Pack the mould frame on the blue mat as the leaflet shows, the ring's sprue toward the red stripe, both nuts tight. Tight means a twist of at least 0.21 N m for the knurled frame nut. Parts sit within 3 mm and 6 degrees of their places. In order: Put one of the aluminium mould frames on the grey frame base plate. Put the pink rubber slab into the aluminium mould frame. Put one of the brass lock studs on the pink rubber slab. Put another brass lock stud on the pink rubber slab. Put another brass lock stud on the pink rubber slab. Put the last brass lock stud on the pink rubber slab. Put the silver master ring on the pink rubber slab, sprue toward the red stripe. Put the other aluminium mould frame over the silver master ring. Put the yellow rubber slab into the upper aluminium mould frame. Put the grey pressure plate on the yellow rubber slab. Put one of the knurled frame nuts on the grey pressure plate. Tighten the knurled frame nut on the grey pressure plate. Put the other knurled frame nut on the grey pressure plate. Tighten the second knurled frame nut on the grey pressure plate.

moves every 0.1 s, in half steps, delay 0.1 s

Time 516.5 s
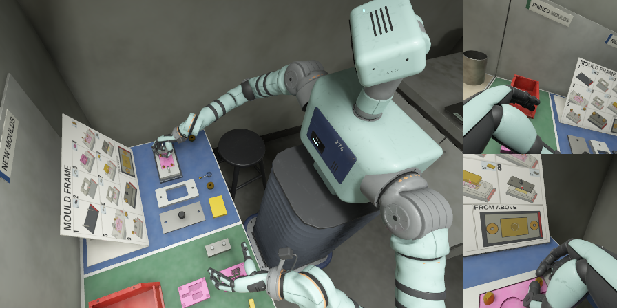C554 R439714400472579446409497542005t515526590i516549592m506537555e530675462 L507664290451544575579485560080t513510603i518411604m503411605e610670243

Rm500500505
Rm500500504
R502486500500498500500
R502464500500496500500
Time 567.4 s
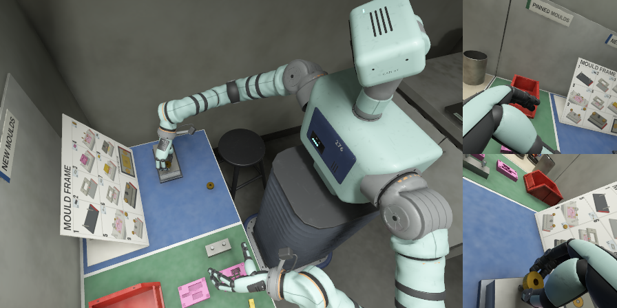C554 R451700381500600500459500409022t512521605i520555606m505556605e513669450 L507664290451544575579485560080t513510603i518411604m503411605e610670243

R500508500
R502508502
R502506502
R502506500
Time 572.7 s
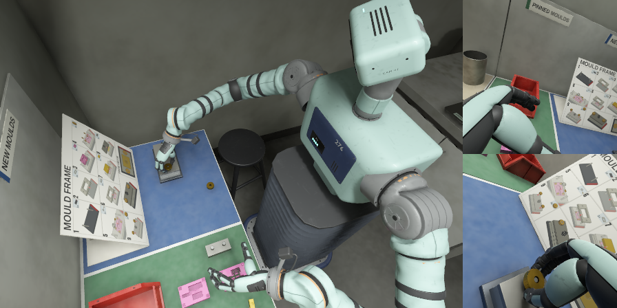C554 R451705382500600501426501433020t511523604i520557605m505556605e515670453 L507664290451544575579485560080t513510603i518411604m503411605e611670244

R502496498500612502500
R502496498500612502500e509558392
R500494498502612502500
R500494498502612500500
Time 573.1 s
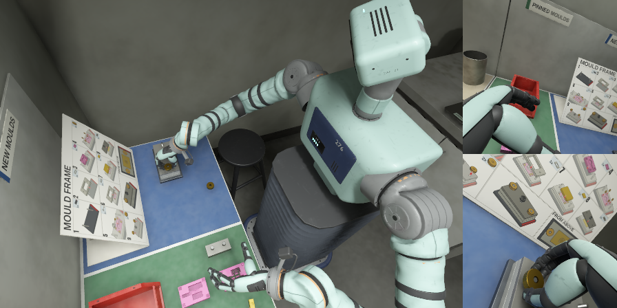C554 R451705382500600500400501510021t512522604i520557605m505555605e518681438 L507664290451544575579485560080t513510603i518411604m503411605e610670243

R500494498502608500500
R500496498502596502500t503513497m500497499
R502496498504576502500
R502496498504544500500
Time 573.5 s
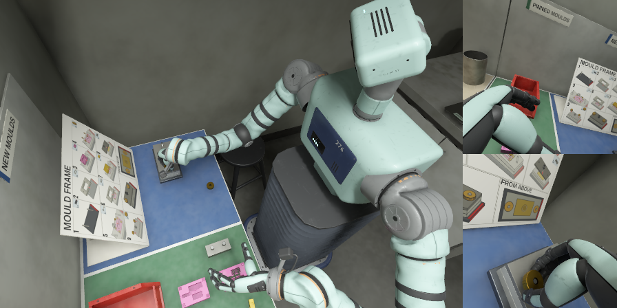C554 R451705382500600499437501578021t511521605i519555605m505554605e522687406 L507664289451544575579485560080t513510603i518411604m503411605e610670243

hold
hold
R502498502500500500500t505512497i500495499m500495498
hold
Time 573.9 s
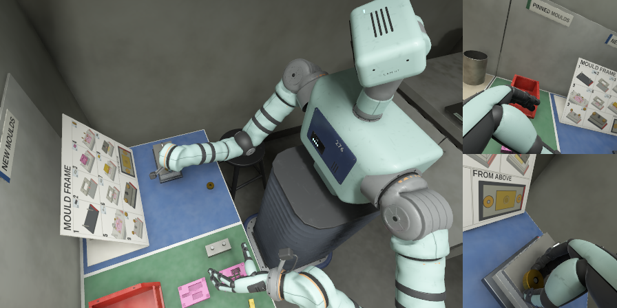C554 R451705382500600500453500588021t511522605i520556605m505555605e523685398 L507664289451544575579485560080t513510603i518411604m503411605e610670243

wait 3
R500498502
hold
hold
R500498502500496500500m500496498
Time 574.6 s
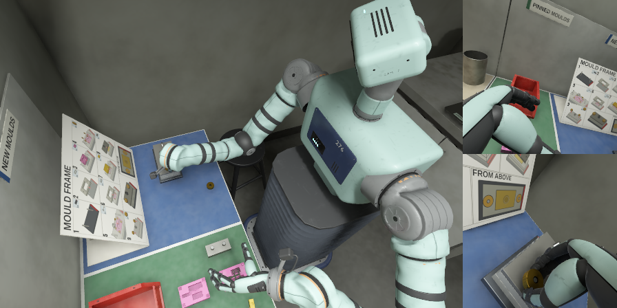C554 R451705382500600500453500588020t512522605i520556605m505555605e523686398 L507664289451544575579485560080t513510603i518411604m503411605e610670243

R500496500500470500500t502505499i499498500m500498500
R498494500500438500500t499500500i500501500m500501500
R498496500500412500500t500499500e482504625
R500498500500398500500t500499500i500501500m500501500
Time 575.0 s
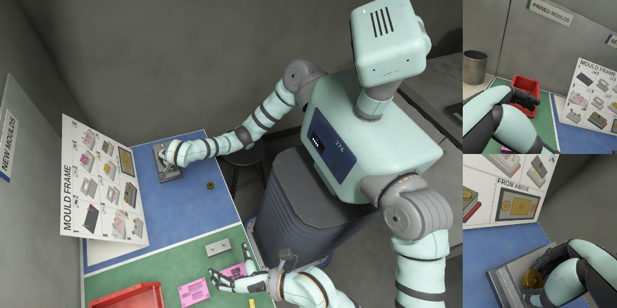C554 R451704382500600500428500569023t512521605i520557605m505556606e523687407 L507664289451544575579485560080t513510603i518411604m503411605e610670243

R502498500500390498500t500499500i500502500m500501500
R504498502498388498500t500497500i500504500m500503500
R504498504498388498500t500495499i500505500m500506499
R504498502498388498500i500503500
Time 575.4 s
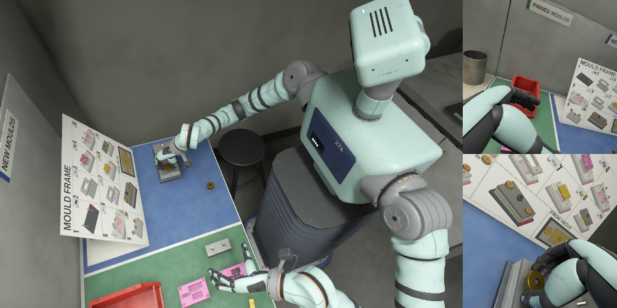C554 R451705382500600501400500494028t512518605i520560605m505559606e518682437 L507664289451544575579485560080t513510603i518411604m503411605e610670243

R502496502498390498500t500498500m500503500
R500496502498390500500
R500496502498390500500t500501500
R500496504498390500500e467470488
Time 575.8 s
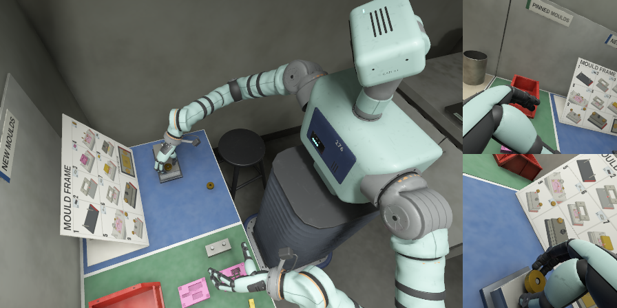C554 R451705382500600501437501422034t512515605i520562605m505563605e515670453 L507664290451544575579485560080t513510603i518411604m503411605e610670243

R498496502498390500500
R500494500498390500500
R502494500498390500500
R502496498500390498500t500503500i500497500m500497500
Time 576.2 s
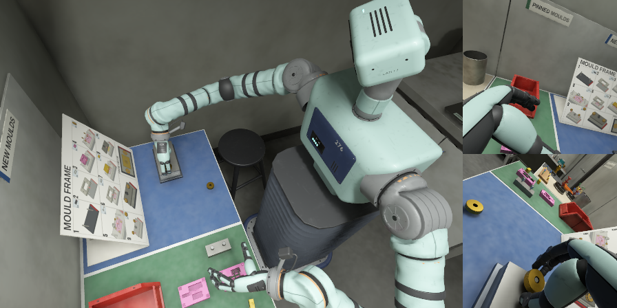C554 R451705382499600500516500401033t513516604i520562605m505563605e506663447 L507664290451544575579485560080t513510603i518411604m503411605e610670243

R502496498502390500500t500505500i500495500m500495500
R502496500502392500500m500495500
R502496502502406500500t500504500i500495500m500495500
R502494500502430500500t500504500i500497500m500495500
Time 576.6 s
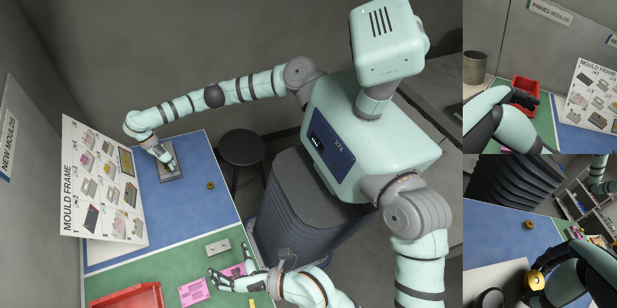C554 R451705382500600499583499444025t513520604i520558605m505558605e495655427 L507664290451544575579485560080t513510603i518411604m503411605e610670243

R502496502502488500500t500499500i500499500m500499500
R504496502502546500500t500504499i499498499m500499499
R504498504502584500500t500509498i499496499m500498498
R502498504502602500500t501512497i499495499m500496498
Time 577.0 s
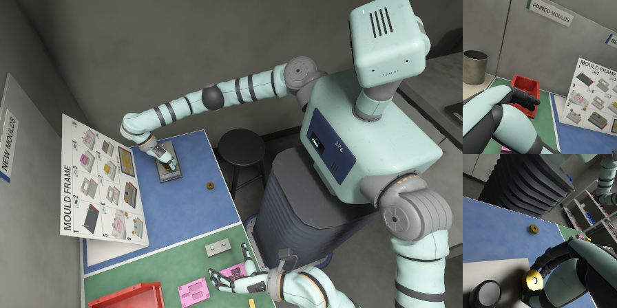C554 R451704381500600500580500440024t513520604i520557605m505556605e494653424 L507664289451544575579485560080t513510603i518411604m503411605e610670243

R502498502500608502500e550546591
R502498502500612502500i499494499m500495499
R502498502500612500500t503510498
R504498500498612500500
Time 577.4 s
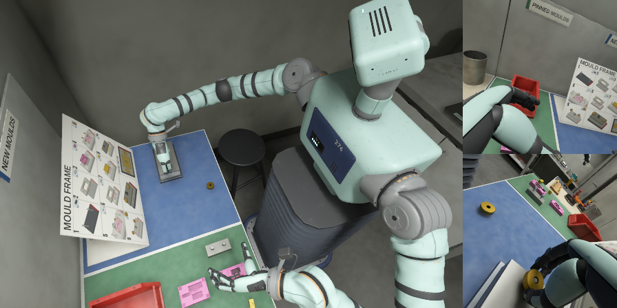C554 R451705382500600501511501401021t511522604i520556605m505556605e504662444 L507664290451544575579485560080t513510603i518411604m503411605e611670243

R504498500498612502500e545520549
R504498500500610502500
R504498500500610502500e526528504
R504498498498610502500
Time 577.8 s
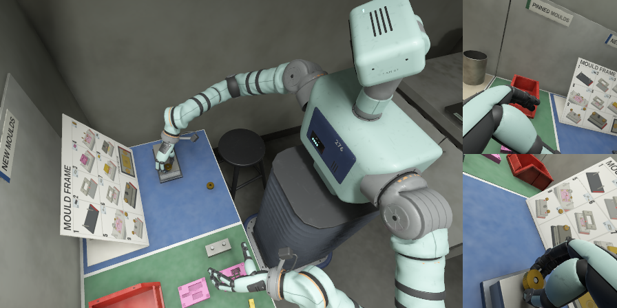C554 R451705382501600501434501425021t511522604i520556606m505555605e513666455 L507664290451544575579485560080t513510603i518411604m503411605e610670243

R502498498498612502500
R502498498500612502500t504510498
R502496498500612502500
R502496498502612502500
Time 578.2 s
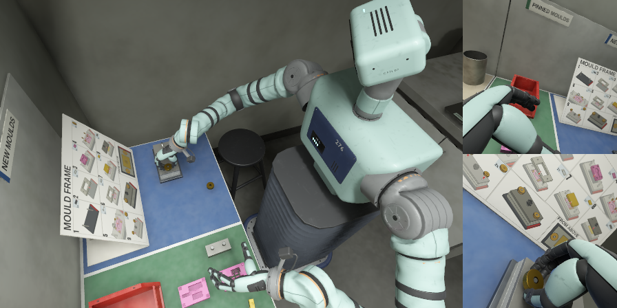C554 R451705382501600500400501499021t511522604i520556606m505555605e515675446 L507664290451544575579485560080t513510603i518411604m503411605e610670244

R500496498502612502500
R500496498502610502500
R500496498502596502500
R502496498502572500500t504508498i500497499m500498499
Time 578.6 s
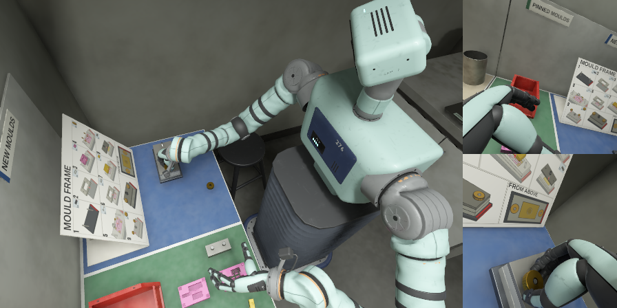C554 R451705382501600499431501572021t511521605i520555605m505555605e519686416 L507664289451544575579485560080t513510603i518411604m503411605e610670244

R502496500502514502500t502503500i500499500m500499500
R500496500502456502500t500499500i499500500m500500499
R500496502502418502500t500498500i500501500m500500499e476492627
R502498500500398502500t500497500i500501500m500501500
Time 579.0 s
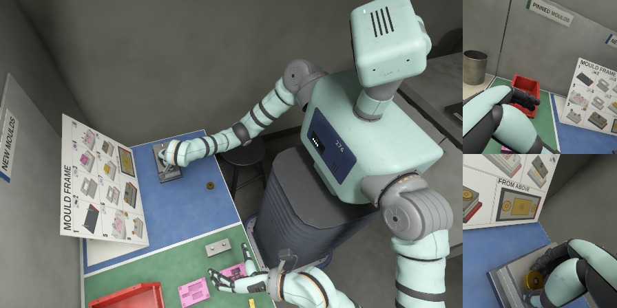C554 R451704382500600500428500570023t511520605i520557606m505556605e520686410 L507664289451544575579485560080t513510603i518411604m503411605e610670244

R504500500500390498500t500497500i500502500m500502500
R504498502498388498500t500495500i500506500m500506500
R504496502498388500500t501497500i500505500
R504496502498388500500
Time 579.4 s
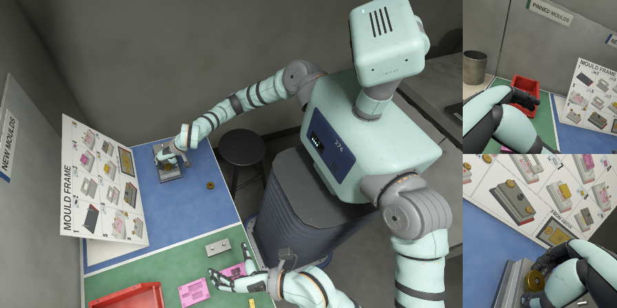C554 R451705382500600501400500494031t511516605i520561606m505560605e515677441 L507664289451544575579485560080t513510603i518411604m503411605e610670243

R502496502498390500500t501500500
R500496502498390500500
R498494502498390500500
R498494502498390498500e471476482
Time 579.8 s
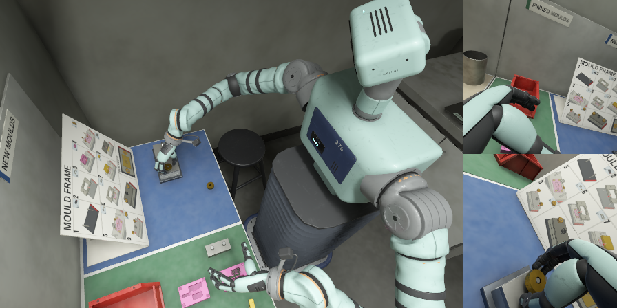C554 R451705382500600502438501422034t512516605i520563606m505563605e513665456 L507664290451544575579485560080t513510603i518411604m503411605e610670243

R500496500498390498500
R502496498498390500500
R502496498498390500500
R502494500498390500500t501504500i500496500m501498501
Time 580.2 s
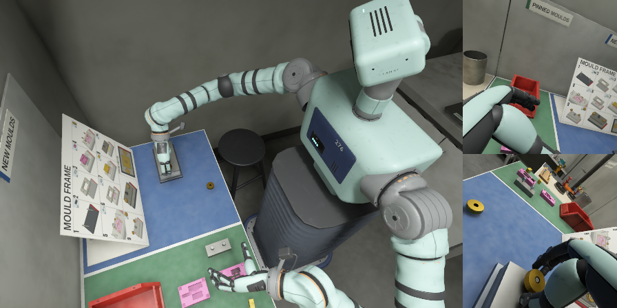C554 R451705382500600501517501401034t512516605i520563606m505563605e505661448 L507664290451544575579485560080t513510603i518411604m503411605e610670243

R502494500500390500500t501506500i500493500m501496501
R502496498502394500500m500495500
R502496500502406500500t500505500i500493500m500494500
R502494500502430500500t500505500i500498500m500494500
